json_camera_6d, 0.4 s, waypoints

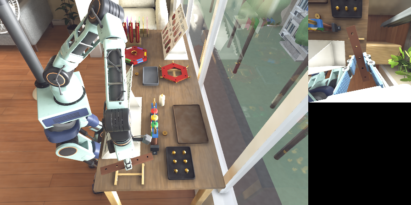R -106 234 760, -1 66 75, 31 72 -62, 27. Base. Camera 921, 2 -66 -75
{"arm": {"position": [-0.106, 0.234, 0.760], "rotation": [0.951, -0.224, 0.215, 0.310, 0.719, -0.622], "gripper": 0.027}, "base": [0.000, 0.000, 0.000]}

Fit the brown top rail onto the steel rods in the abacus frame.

{"arm": {"position": [-0.084, 0.120, 0.718], "rotation": [0.736, -0.503, 0.453, 0.676, 0.562, -0.476], "gripper": 0.016}, "base": [0.000, 0.000, 0.000]}
